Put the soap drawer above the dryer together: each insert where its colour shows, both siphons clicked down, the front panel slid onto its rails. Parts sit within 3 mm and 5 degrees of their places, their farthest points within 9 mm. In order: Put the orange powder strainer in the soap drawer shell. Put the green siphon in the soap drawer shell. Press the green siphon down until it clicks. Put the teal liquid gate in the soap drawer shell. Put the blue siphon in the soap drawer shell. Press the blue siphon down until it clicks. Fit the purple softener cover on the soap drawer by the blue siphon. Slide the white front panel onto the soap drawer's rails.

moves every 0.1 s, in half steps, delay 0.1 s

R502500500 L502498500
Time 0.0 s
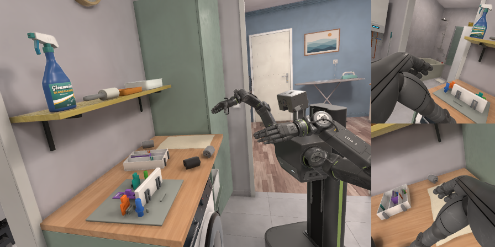C513 R546569598440553439427496568081t513490603i518589604m503590605r489590602l476588586e637586653 L564567442421540546559534573081t513510603i518411604m503411605r489410602l476412586e657609405

R502496500 L502496502
R502490502e500492500 L502490502e500492500
R502480502e500482500 L502482502e498484500
R502470502e500470502 L502470500e498472498
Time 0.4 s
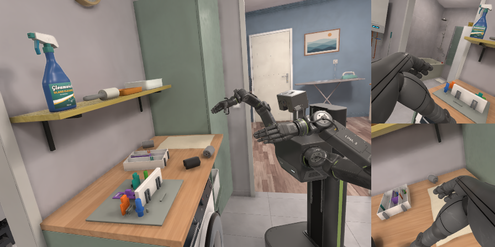C513 R546568598440553439427496568081t513490603i518589604m503590605r489590602l476588586e637585653 L564565442421540546559534573081t513510603i518411604m503411605r489410602l476412586e658608405

R502458500e500460502 L502458500e498460498
R502448500e500448500 L502446500e502446502
R502438500e502440498 L502436502e509432504
R502430502e501434496 L502430502e514420507
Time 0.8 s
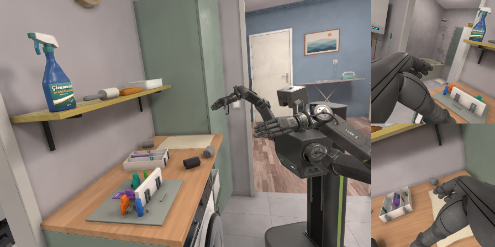C513 R546561598440553439427496568081t513490603i518589604m503590605r489590602l476588586e637578652 L564558442421540546559534573081t513510603i518411604m503411605r489410602l476412586e658600405

R502430502e501434496 L502430502e511424506
R502434502e500438498 L502434502e507432503
R502438500e500440500 L500438500e502438502
R500440500e500440500 L500438500e500440500
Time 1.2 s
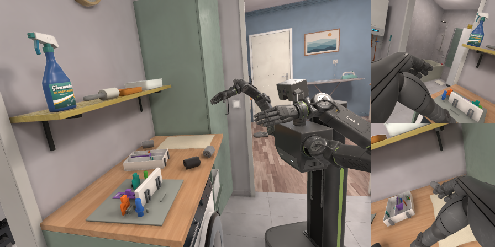C513 R546550598440553439427496568081t513490603i518589604m503590605r489590602l476588586e637568652 L565548442421540546559534573081t513510603i518411604m503411605r489410602l476412586e660589406

R502442500e500442502 L502442500e498444498
R502438502e500440500 L502438502e500438500
R502440502e500440500 L502440502e500442500
R502440502e500442500 L502440502e498442500
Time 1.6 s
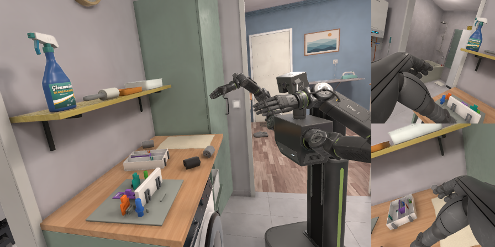C513 R546541598440553439427496568081t513490603i518589604m503590605r489590602l476588586e637559652 L564539442421540546559534573081t513510603i518411604m503411605r489410602l476412586e660580406

R502444502e500444500 L502442500e498446498
R502442500e500442500 L502440500e500442500
R502442500e500442500 L502442500e500442500
R502442500e500442500 L502442502e498444498
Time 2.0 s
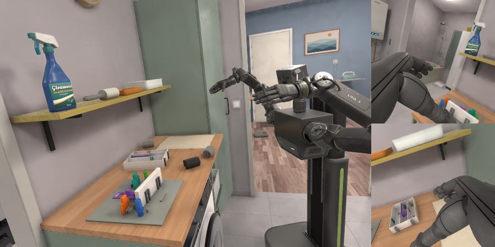C513 R546532598440553439427496568081t513490603i518589604m503590605r489590602l476588586e638550652 L564530442421540546559534573081t513510603i518411604m503411605r489410602l476412586e660571406

R502440502e500442500 L502442502e500442500
R502442502e500444500 L502442502e498444498
R502440502e500442500 L502440500e502440502
R502440500e500442500 L502440500e502440500
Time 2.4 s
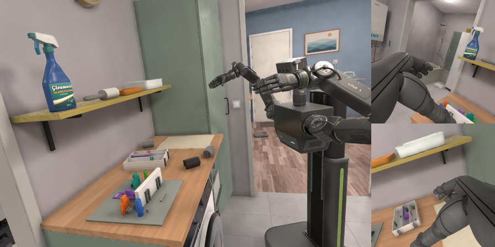C513 R546523598440553439427496568081t513490603i518589604m503590605r489590602l476588586e638541652 L564521442421540546559534573081t513510603i518411604m503411605r489410602l476412586e659562406

R502440500e500440500 L502440500e502440500
R502442500e500442500 L502442502e498444498
R502444502e500444500 L502442502e498446498
R502442502e500444500 L502442502e500444500
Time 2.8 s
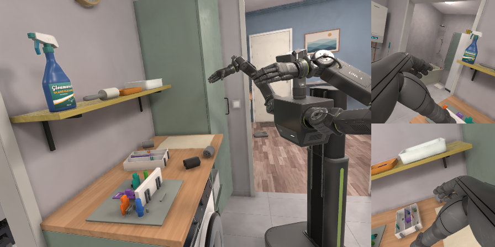C513 R546515598440553439427496568081t513490603i518589604m503590605r489590602l476588586e638532652 L564512442421540546559534573081t513510603i518411604m503411605r489410602l476412586e659553406

R502442502e500444500 L502442502e500444500
R502442502e500444500 L502442502e500442500
R502444500e500444500 L502444500e498446498
R502446500e500446502 L502446500e498448498
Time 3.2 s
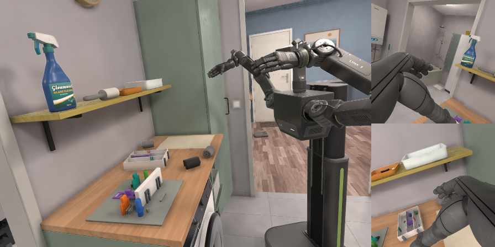C513 R546506598440553439427496568081t513490603i518589604m503590605r489590602l476588586e638523652 L564503442421540546559534573081t513510603i518411604m503411605r489410602l476412586e659545406

R502450500e498448502 L502450500e493456495
R502458502e497454507 L502456502e484468493
R502466502e499464504 L502466502e487476495
L502478502e493486495
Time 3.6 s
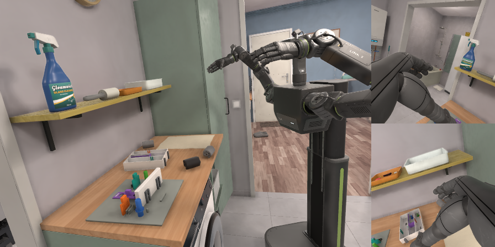C513 R546499598440553439427496568081t513490603i518589604m503590605r489590602l476588586e637516653 L564496442421540546559534573081t513510603i518411604m503411605r489410602l476412586e658539405

Le496492499
hold
hold
hold
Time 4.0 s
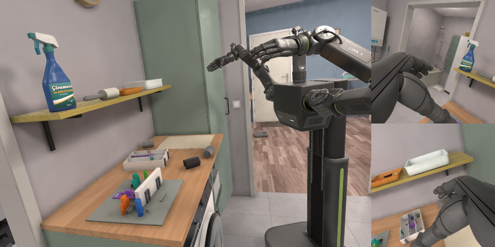C513 R546498598440553439427496568081t513490603i518589604m503590605r489590602l476588586e637515653 L564495442421540546559534573081t513510603i518411604m503411605r489410602l476412586e657538405

hold
B501500501
B505499507
B511499519
B520498533
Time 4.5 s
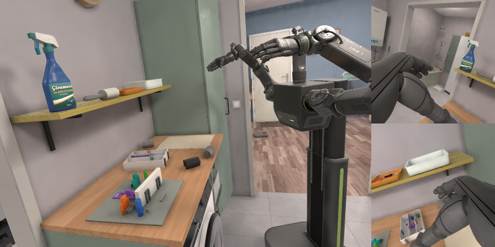C513 R545497597441552439426496567081t513490603i518589604m503590605r489590602l476588586e632515652 L565495441420540545558534574081t513510603i518411604m503411605r489410602l476412586e658538405

B528498545
B535498555
B539498564
B544498571
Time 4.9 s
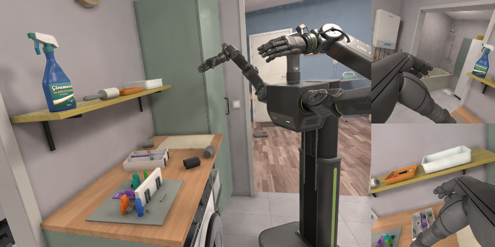C513 R524498580450553431417496556081t513490603i518589604m503590605r489590602l476588586e601515646 L566495428415540533548534581081t513510603i518411604m503411605r489410602l476412586e664538406

B547498576
B548498578
B548498578
B546498576
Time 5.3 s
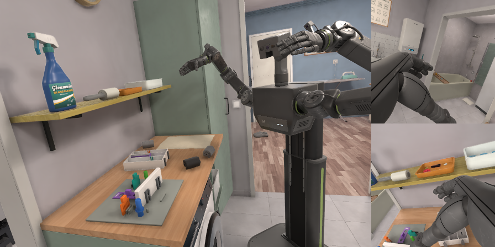C513 R497498547467553422407496537081t513490603i518589604m503590605r489590602l476588586e558515628 L572495408409540514529534590081t513510603i518411604m503411605r489410602l476412586e673538408

B544498572
B539498564
L507498503 B534497555
B527498544
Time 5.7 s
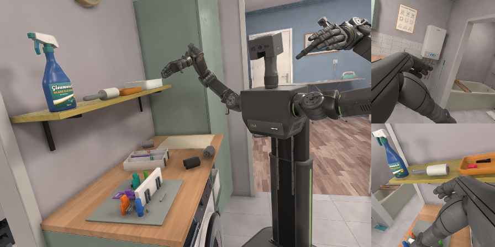C513 R480498512483553417402496517081t513490603i518589604m503590605r489590602l476588586e525515606 L581495391409540495510534594081t513510603i518411604m503411605r489410602l476412586e680538412

B520498533
B512499520
hold
hold
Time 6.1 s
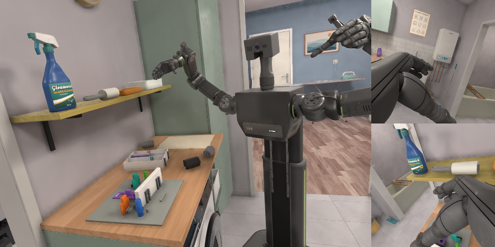C513 R475498497490553416400496509081t513490603i518589604m503590605r489590602l476588586e514515597 L586495385409540487502534594081t513510603i518411604m503411605r489410602l476412586e682538414

hold
R500498502
hold
hold
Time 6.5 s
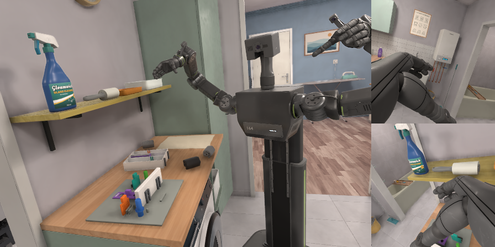C513 R476498498490553416400496509081t513490603i518589604m503590605r489590602l476588586e515515597 L587495386409540487502534594081t513510603i518411604m503411605r489410602l476412586e682538414

hold
hold
hold
hold
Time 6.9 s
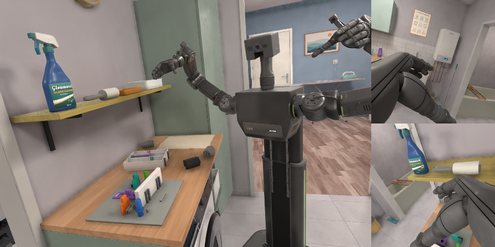C513 R476498497490553416400496509081t513490603i518589604m503590605r489590602l476588586e515515597 L587495385409540487502534594081t513510603i518411604m503411605r489410602l476412586e682538414

Ri499500500m500492500r500497501
Ri497500500m500471494r500480500l501490505
Ri496500500m501453476r501451484l504464503
Ri496500500m502458464r502449462l506447484
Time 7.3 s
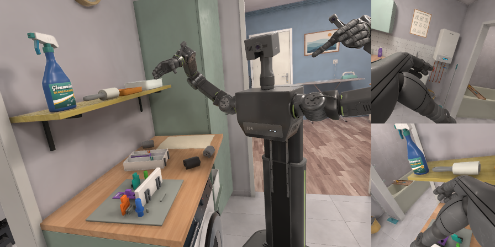C513 R476498497490553416400496509077t513490603i516589604m503570603r489577603l477582589e515515597 L587495386409540487502534594081t513510603i518411604m503411605r489410602l476412586e682538414

Rm502476467r502467457l505457462
Rl502481463
Rm500498493l501497480
Rm500500495l500501493
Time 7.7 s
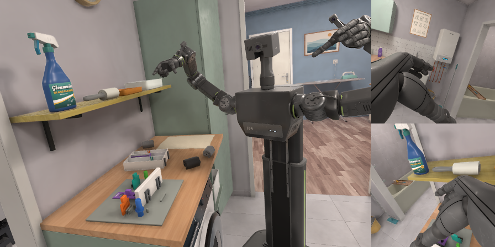C513 R476498497490553416400496509060t513489603i513588604m505536566r491533560l482532555e515515597 L587495386409540487502534594081t513510603i518411604m503411605r489410602l476412586e682538414

Rt500503501i500496501r500500497l500501497
R500498502t500509501i500490501
R502496502t500511501i500488501l500500499
Rt500512500i500491499
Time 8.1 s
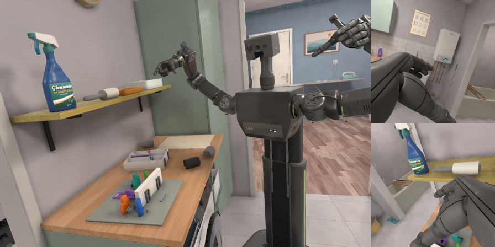C513 R476497497490553416400496509051t513495605i513580606m505537562r492533556l482533551e515514597 L587495386409540487502534594081t513510603i518411604m503411605r489410602l476412586e682538414

Rt500511500i500493499
Rt500508500i500494500r500501499l500500499
R500498502t500502500i500499500l501500500
Rt500505500i500494500
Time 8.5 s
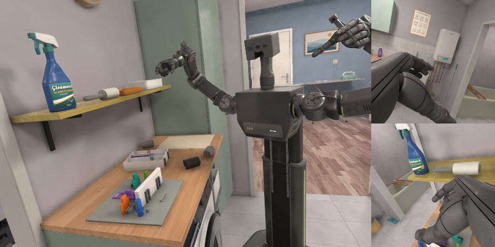C513 R476497497490553416400496509034t513507605i513570605m505537562r492534556l482533550e515514597 L587495386409540487502534594081t513510603i518411604m503411605r489410602l476412586e682538414

Rt500501500i500501500
Ri500501500
Rt500499500
R503498503
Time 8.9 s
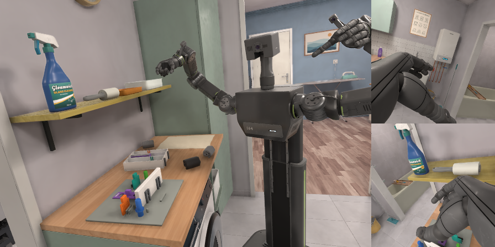C513 R476497497490553416400496509032t513509605i513570605m505537562r492534555l483533550e515514597 L587495386409540487502534594081t513510603i518411604m503411605r489410602l476412586e682538414

R503498505
hold
hold
hold
